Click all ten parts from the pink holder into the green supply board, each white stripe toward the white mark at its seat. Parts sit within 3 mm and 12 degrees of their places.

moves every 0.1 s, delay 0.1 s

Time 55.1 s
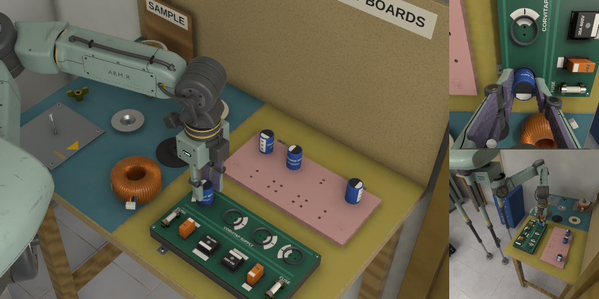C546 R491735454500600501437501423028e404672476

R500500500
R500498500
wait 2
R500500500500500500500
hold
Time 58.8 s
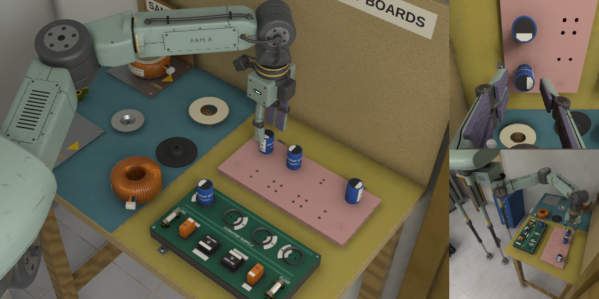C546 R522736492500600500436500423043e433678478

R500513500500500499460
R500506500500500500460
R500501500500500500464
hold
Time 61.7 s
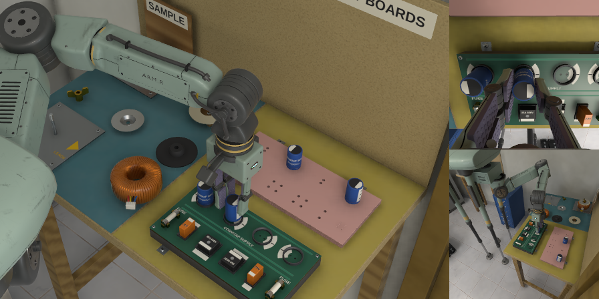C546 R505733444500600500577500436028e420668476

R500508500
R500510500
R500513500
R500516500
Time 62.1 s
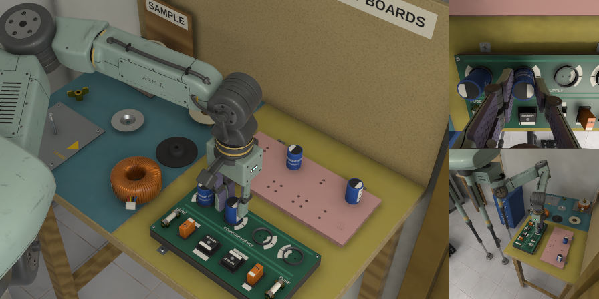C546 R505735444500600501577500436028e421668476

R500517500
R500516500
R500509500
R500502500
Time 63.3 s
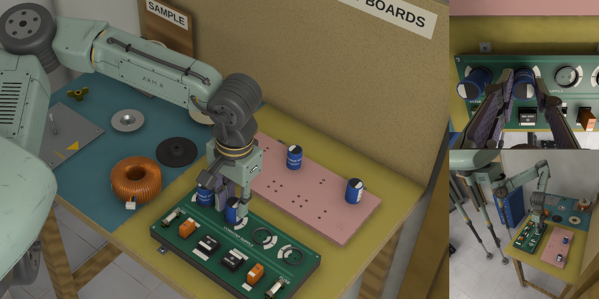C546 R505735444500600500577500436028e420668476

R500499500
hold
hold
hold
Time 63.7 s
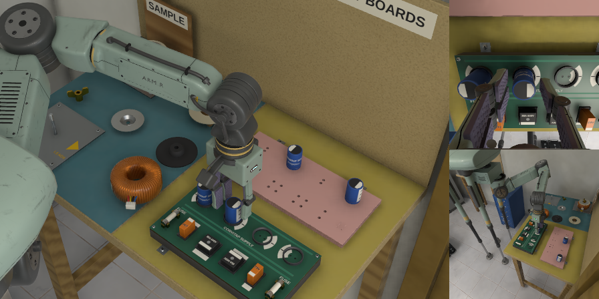C546 R505734444500600500577500436043e420668476

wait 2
R500491500
R502483503
R512482515
R524487529e515499499
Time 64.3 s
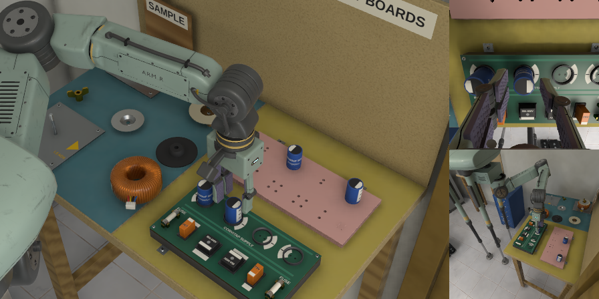C546 R507729446501600500577500436043e421666476

R532492538e522501499
R534497541e525504499
R535500542500499500500e527508499
R536502544e530509498
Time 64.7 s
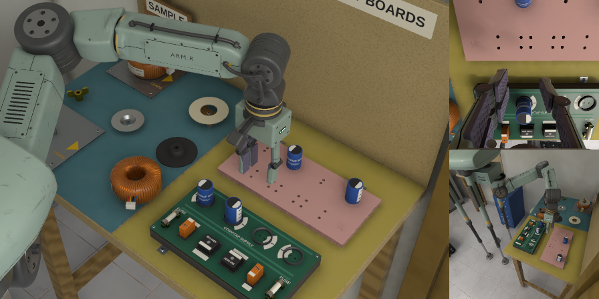C546 R521726463500600500577500436043e431668475

R534504542e531509497
R532506540e530510496
R525508530
R516509519
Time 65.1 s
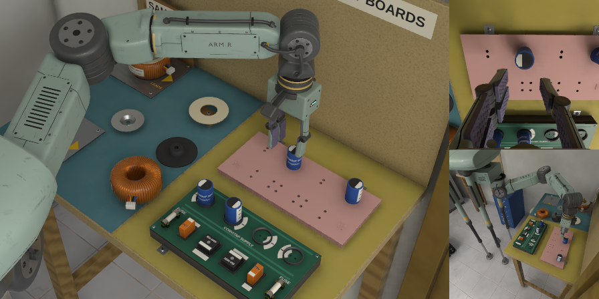C546 R534729479499600499577500437043e444673474

R507506509
hold
hold
hold
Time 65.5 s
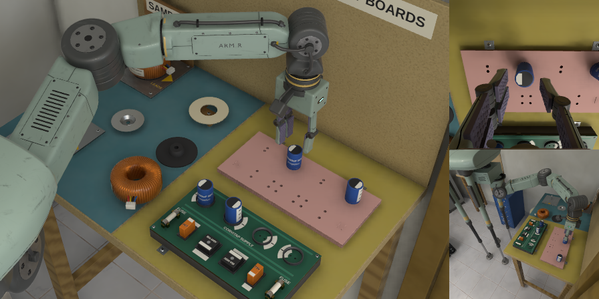C546 R535730481500600500577500437043e445674474

R501508501
R501515501
R501519500
R500518500500500500460
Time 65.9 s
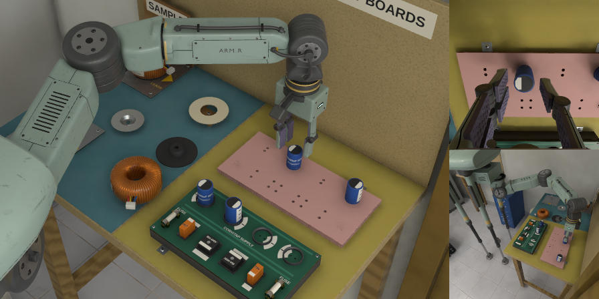C546 R536736482500600500577500437043e446677474

R500513500500500500460
R500506500500500500460
R500501500500500500464
hold
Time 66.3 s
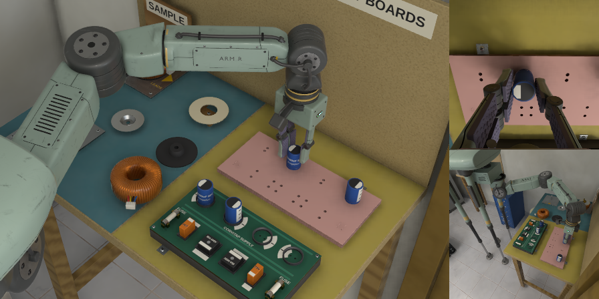C546 R536739482500600500577500437029e446679475

R500500500
hold
hold
hold
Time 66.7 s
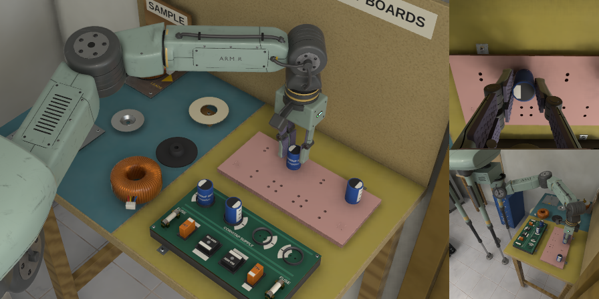C546 R536739482500600500577500437028e446679475

R500492500e500492498
R500484496
R498478479
R497480460
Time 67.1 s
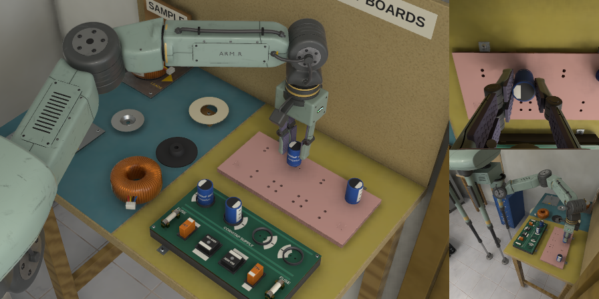C546 R535733478500600500577500437028e445675474

R496484450e497485497
R495490448e500486496
R495494446e502489496
R496496446e506492495
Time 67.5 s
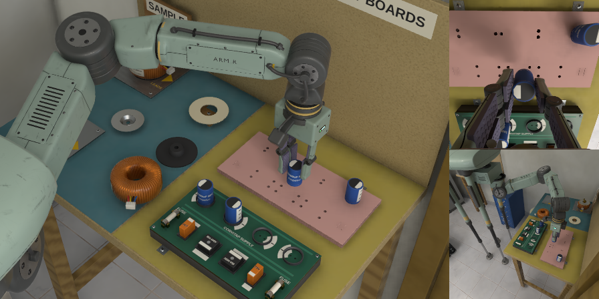C546 R533728453500600500577500437028e445669472

R496498446e509494495
R496501446e512494494
R496503448e514495493
R496506452e516505495
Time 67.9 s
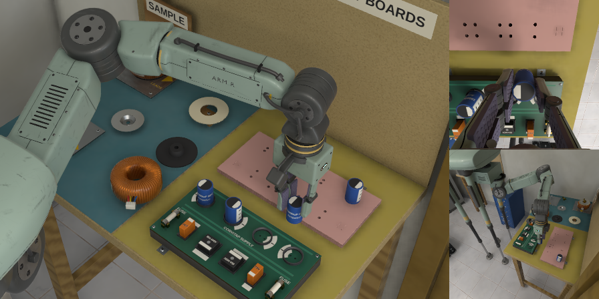C546 R532729431500600500577500437028e449666470

R497509464e515516499
R498509478e511516501
R499506489e506507500
R500502496e502502500
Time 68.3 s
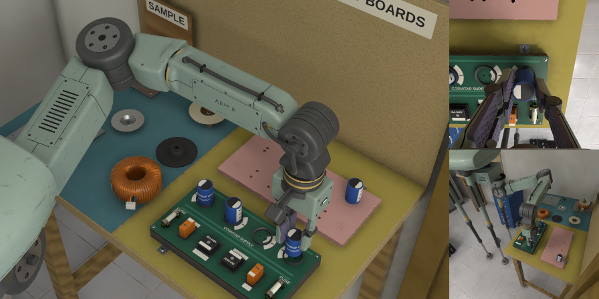C546 R531732422500600500577500437028e454671470

hold
hold
R500502501
R500505500
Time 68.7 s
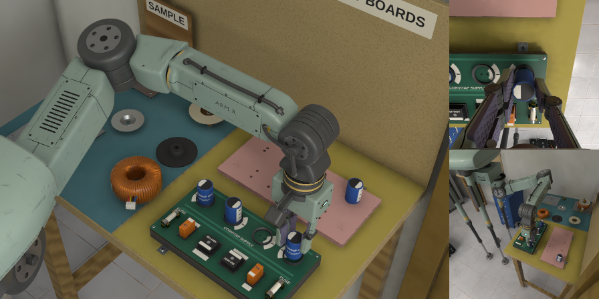C546 R531732422500600500577500437028e454671470

R500506500
R500506500
R500508500
R500510500
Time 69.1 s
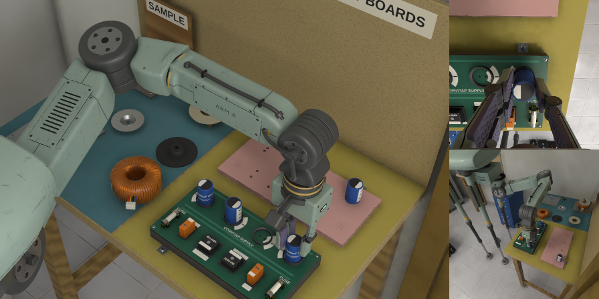C546 R531734422500600500577500437028e454673470

R500513500
R500516500
R500517501
R500516501
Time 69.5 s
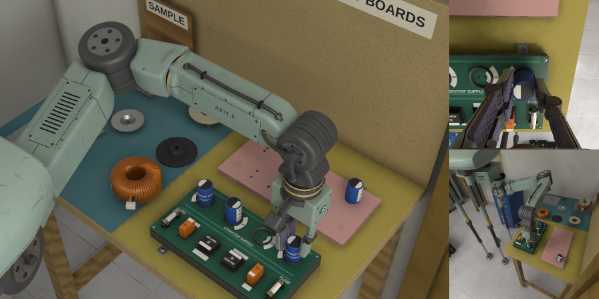C546 R531735422500600500577500437028e454673470

R500509501
R500502500e499496499
R500500500e499496499
R500499500
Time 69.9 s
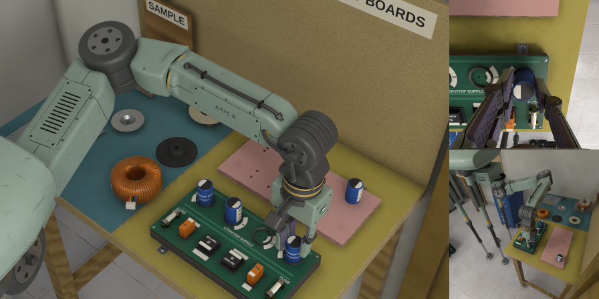C546 R531735422500600500577500437028e454672470

hold
hold
R500499500500500500515
hold
hold
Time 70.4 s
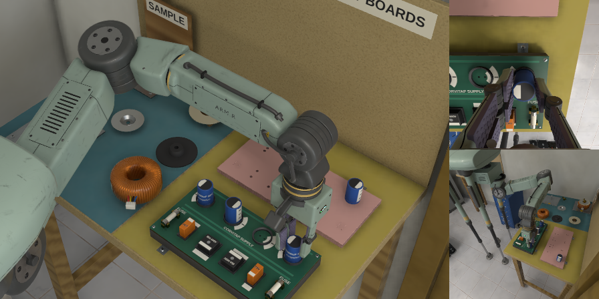C546 R531734422500600500577500437036e454672470

hold
hold
R500500500
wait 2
R500491500
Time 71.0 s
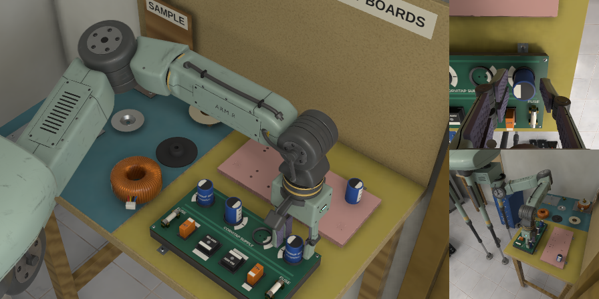C546 R531734422500600500577500437043e454672470

R502482503
R513481515
R524487528
R533493537e512502495
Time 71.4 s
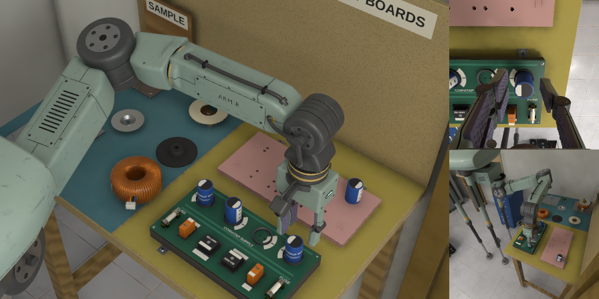C546 R536727428500600500577500437043e455671469

R535497541e516503493
R537500542e518505492
R536502542e523508490
R535504541e523507488
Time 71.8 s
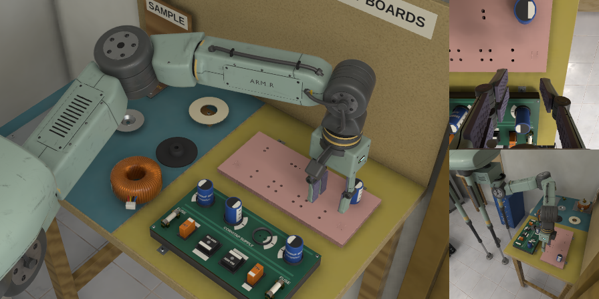C546 R551727446499600499577500437043e463673465

R533506539
R525508530
R516509519
R508506509
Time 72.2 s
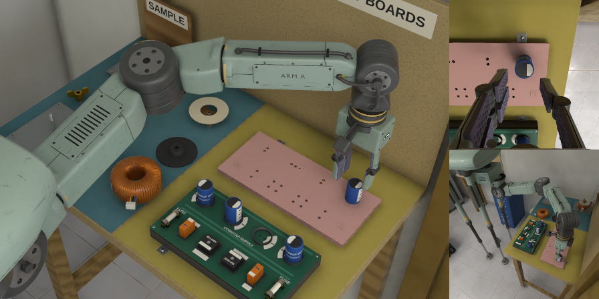C546 R562730458499600499577500437043e472677461

R503502503
hold
hold
R501508500
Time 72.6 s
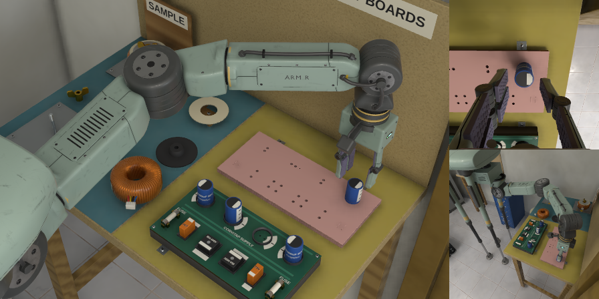C546 R562730459500600500577500436043e472678460

R501515500
R501519500
R500517501500500500460
R499512500500500500460
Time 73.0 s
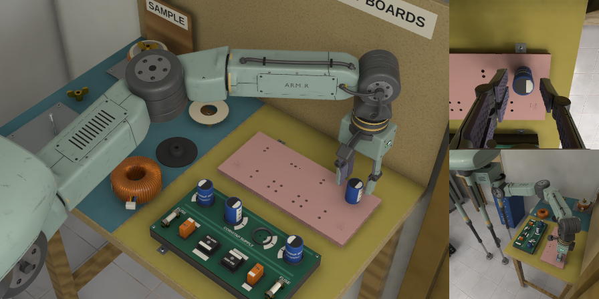C546 R563738459500600500577500436042e473681461

R500506500500500500460
R500502500500500500461
hold
hold
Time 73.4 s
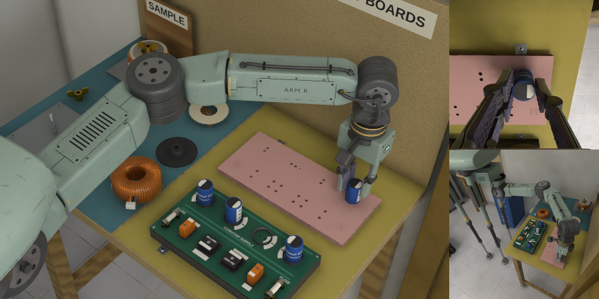C546 R563739459500600500577500436029e472682462

hold
hold
R500492500e500491498
R497483498e498487499
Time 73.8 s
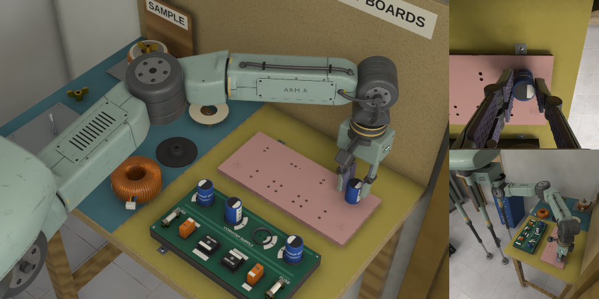C546 R563738459500600500577500436028e472681461

R480478488
R462481478
R452486473e459485521
R449491471e460487518
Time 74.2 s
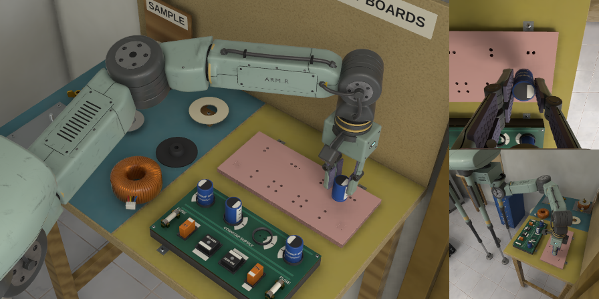C546 R547730450501600501577500437028e460675468

R449495471e462490515
R451498472e465493512
R452501472e467494510
R455504473e471496508
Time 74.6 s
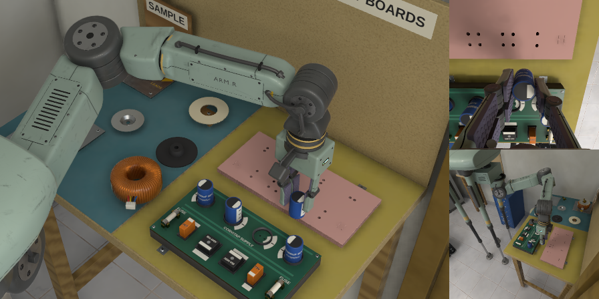C546 R526729438501600501577500437028e445671473

R464507479
R477507487
R488506493
hold
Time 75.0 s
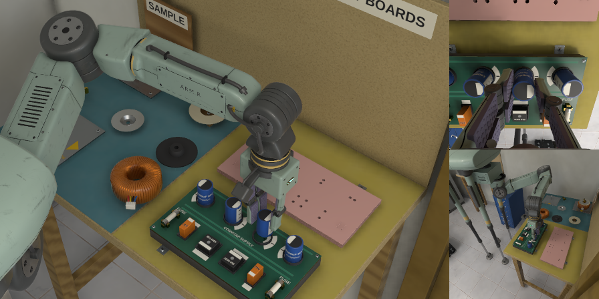C546 R518732433500600500577500437028e438671475

hold
hold
R501502500500501500500
R501505500
R500506500
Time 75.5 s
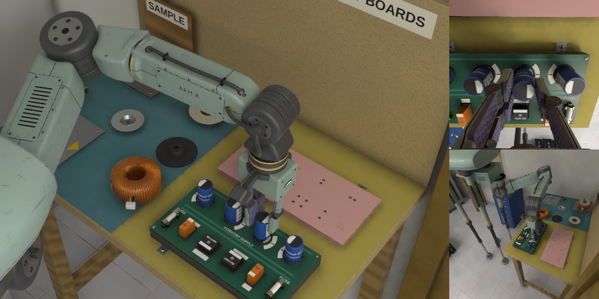C546 R518733433500600500577500436028e438672475

R500506500
R500507500
R500510500
R500513500
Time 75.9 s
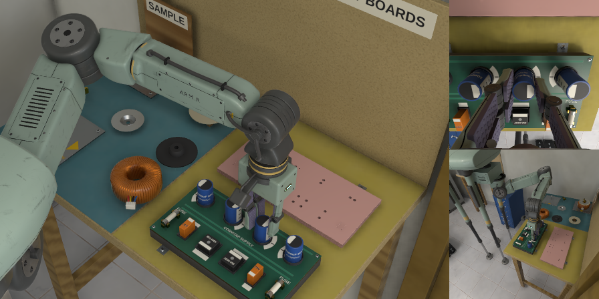C546 R518734433500600500577500436028e438673475

R500516500500500500500
R500517500
hold
R500509500
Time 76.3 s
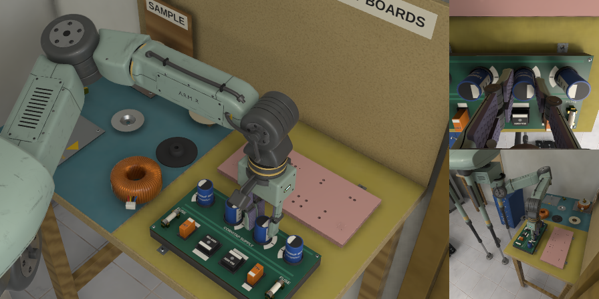C546 R518735433501600501577500436028e438673475

R500502500
R500500500
R500499500e500496499
hold
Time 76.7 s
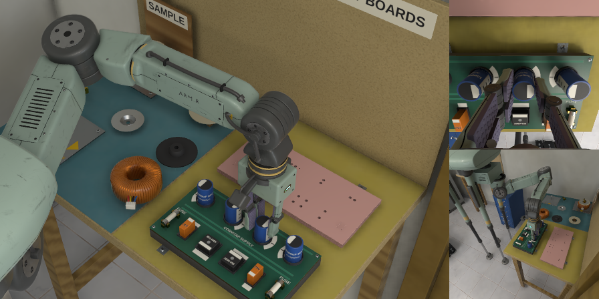C546 R518735433500600500577500436028e438673475

R500498500
hold
hold
R500500500
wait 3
R500500500500500500515
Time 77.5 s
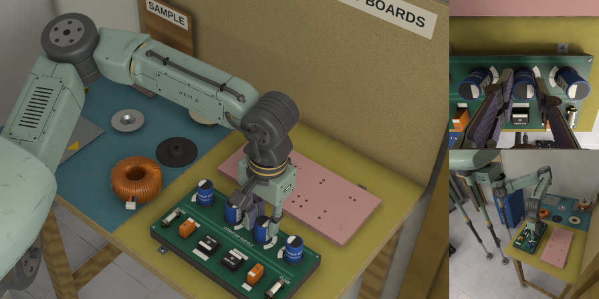C546 R518735433500600500577500436028e438672475

hold
hold
hold
hold
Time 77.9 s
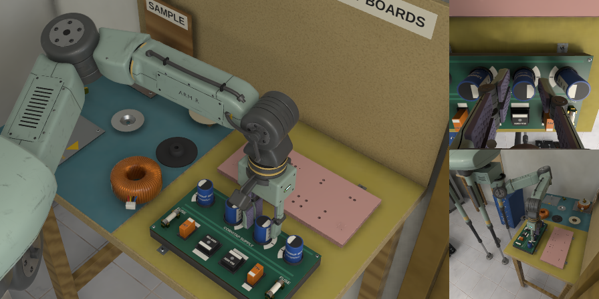C546 R518734433500600500577500436043e438672475

hold
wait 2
R500492500
R500482500500500500537
R500470499
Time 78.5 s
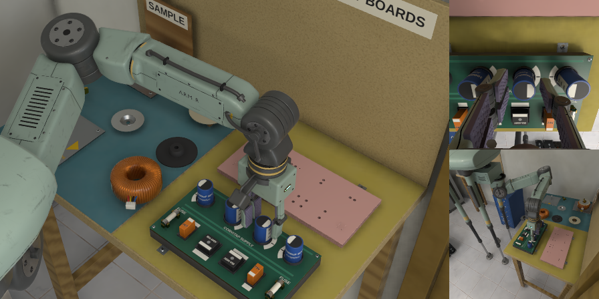C546 R518731433501600500577500436045e438671475

R498461498e498481494
R493456495e495478493
R487456491e492478493
R480464486e489483495
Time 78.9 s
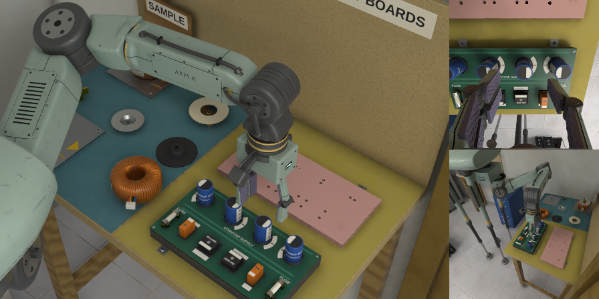C546 R516716432501600500577500436072e435663472

R476473482e487485496
R479487484
R484498488
R492503494
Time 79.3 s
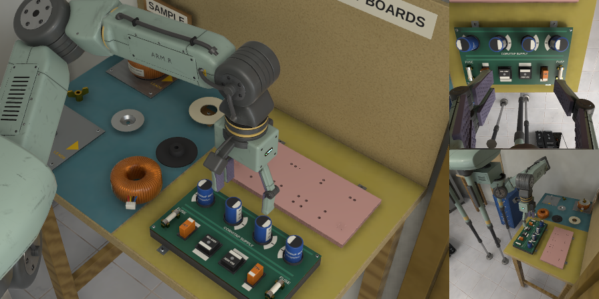C546 R507706425501600501577500436080e430659472

hold
R500500500
hold
hold
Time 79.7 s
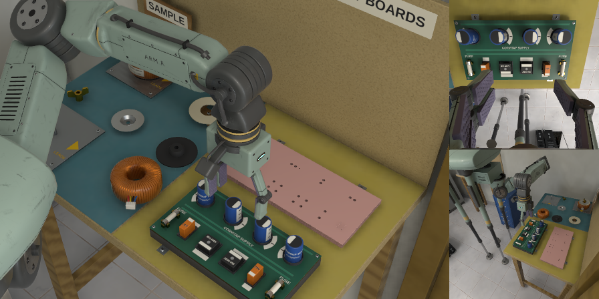C546 R506707424501600500577500436080e430659472

hold
hold
hold
hold
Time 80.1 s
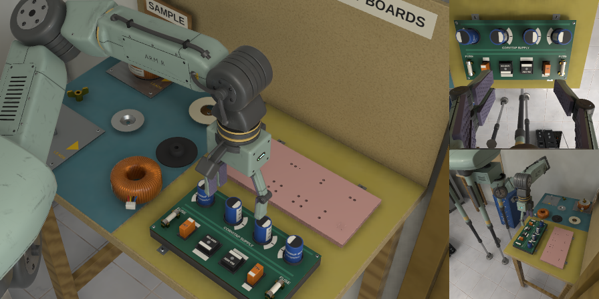C546 R506707424500600500577500436080e430659472

hold
hold
hold
hold
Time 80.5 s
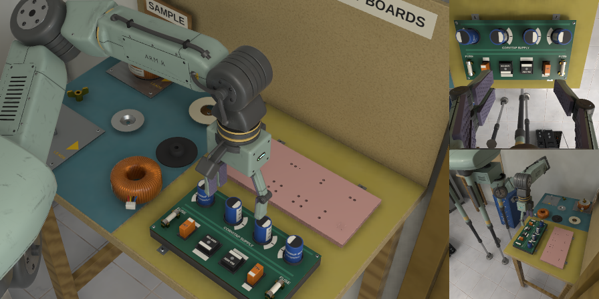C546 R506707424500600500577500436080e430659472

done
